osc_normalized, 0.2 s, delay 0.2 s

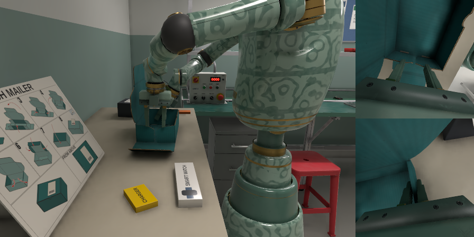R 456 -189 42, 49 -2 -87, -4 -100 0, 12. L 440 38 81, 2 -1 -100, -100 3 -2, 49. Base. Camera 334 938 361, 2 -96 -28, -100 -3 1

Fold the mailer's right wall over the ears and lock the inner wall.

[0.000, 0.000, 0.000, 0.000, 0.000, 0.000, 0.85, 0.000, 0.000, 0.000, 0.000, 0.000, 0.000, 0.07, 0.000, 0.000, 0.000]
